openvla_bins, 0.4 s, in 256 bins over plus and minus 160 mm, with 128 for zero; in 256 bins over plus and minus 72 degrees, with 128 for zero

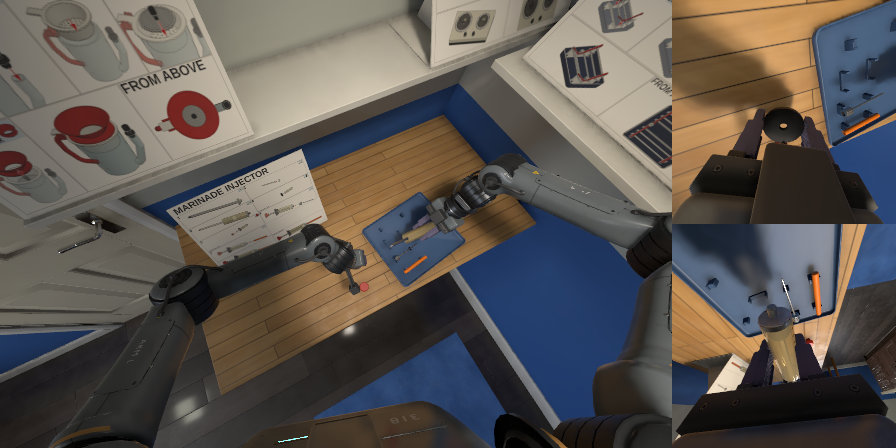R 273 24 767, -44 52 73, 43 84 -33, 32. L 65 128 815, 30 20 93, 95 -18 -26, 53. Base. Head -9 69. Camera 873, 0 -36 -93

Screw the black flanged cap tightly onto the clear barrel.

128 128 128 128 128 128 0 131 122 110 130 143 103 116 128 128 128 128 128
